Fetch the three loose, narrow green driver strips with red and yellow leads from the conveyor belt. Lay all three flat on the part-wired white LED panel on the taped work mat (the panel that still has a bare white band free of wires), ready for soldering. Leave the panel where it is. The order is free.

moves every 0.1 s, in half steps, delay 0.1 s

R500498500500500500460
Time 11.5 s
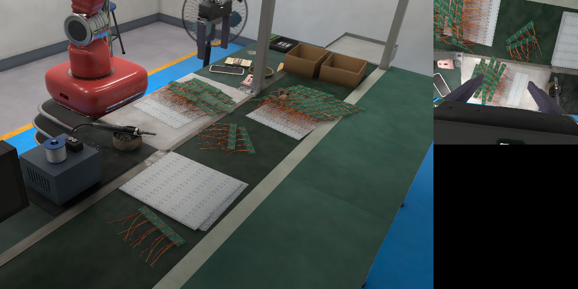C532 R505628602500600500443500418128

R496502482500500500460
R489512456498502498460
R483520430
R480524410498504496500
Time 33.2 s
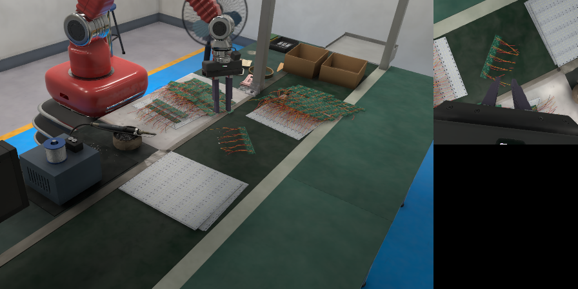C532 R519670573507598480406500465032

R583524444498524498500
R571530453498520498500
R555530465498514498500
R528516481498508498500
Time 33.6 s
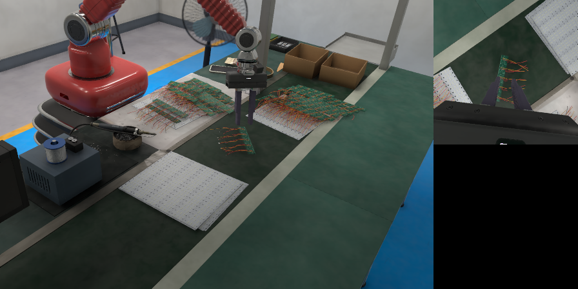C532 R536675561503598478402499482032

R508504494
R500496500500500498500
hold
hold
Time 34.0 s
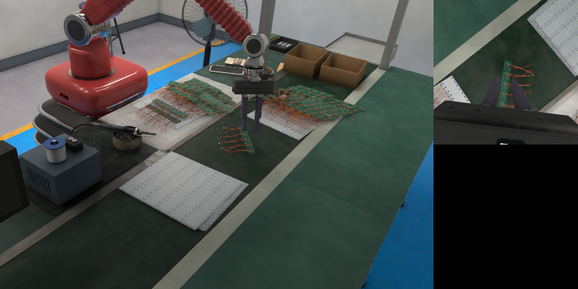C532 R540678558503597478401500486032

R500510498500500500504
R500524494
R500532492
R500534494
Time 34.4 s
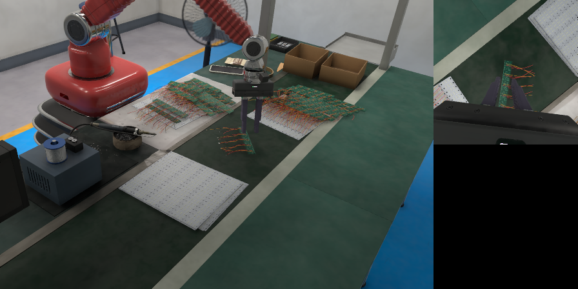C532 R540680558503597478401500486032

R500534496
R500530496
R498522498
R498516500500498500500
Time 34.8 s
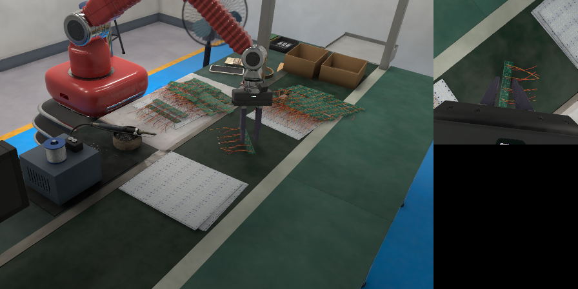C532 R540688556503597478401500486036

R500506500
R500500500
hold
hold
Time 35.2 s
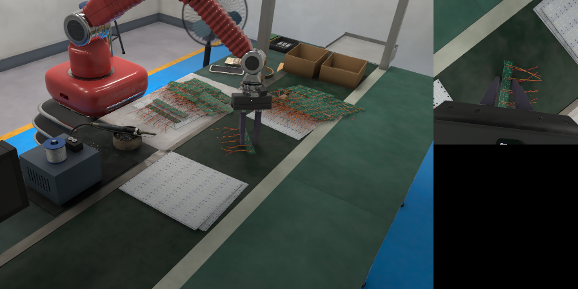C532 R540691556503597478401500485036

R500498502500500500496
hold
hold
hold
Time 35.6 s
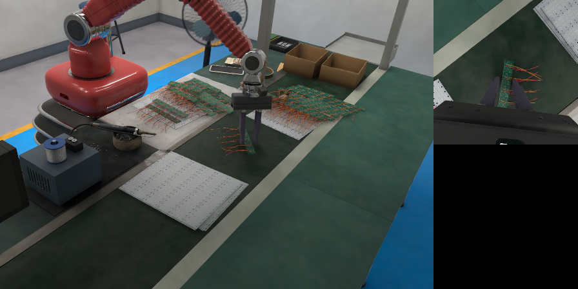C532 R540691556503597478401500485036

R498496500500500498496
hold
R500498500500500500496
hold
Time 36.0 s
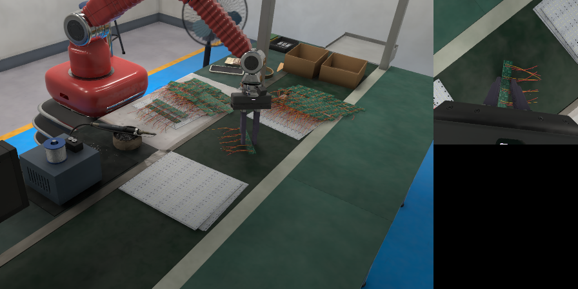C532 R540691556504597478401501485028

R500498500500500500496
hold
R500498500500500500496
R500498500500500500505
R500492500
R500480500
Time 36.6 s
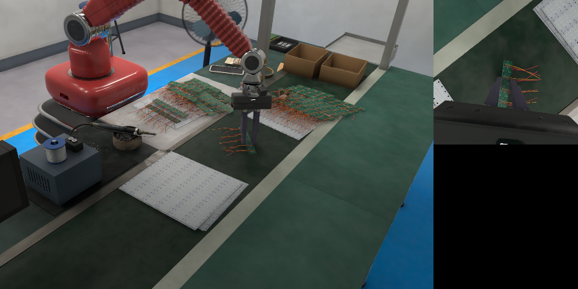C532 R540691556504597478401500485025

R498464502
R494450504
R488444510
R482444516
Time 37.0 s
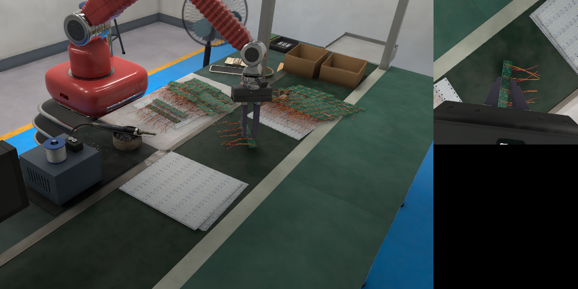C532 R539682557504597478401501485025

R482458516
R490480510
hold
hold
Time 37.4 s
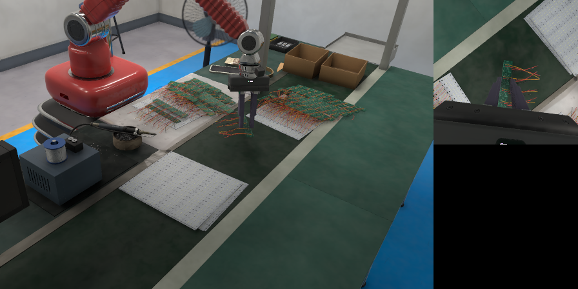C532 R537676559504597478401500485025

R500496500
hold
hold
R500496498
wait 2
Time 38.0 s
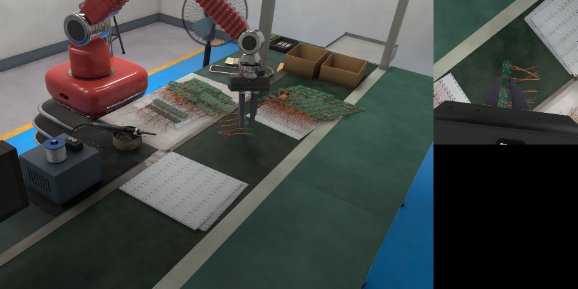C532 R537676559504597478401500485025

hold
R478490520500492500500
R455480541500484500500
R441476553500480500500
R435480557500478500500
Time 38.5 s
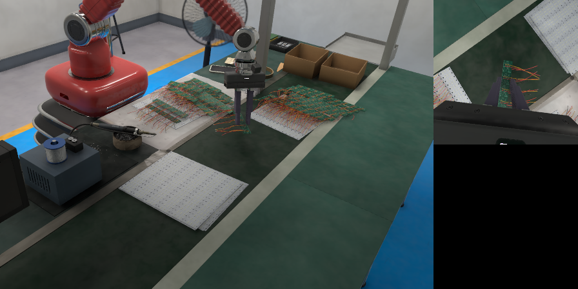C532 R534674562505597478402500481025

R429484563500476500500
R425486566500476502500
R423492568502474502500
R423496568502474502500
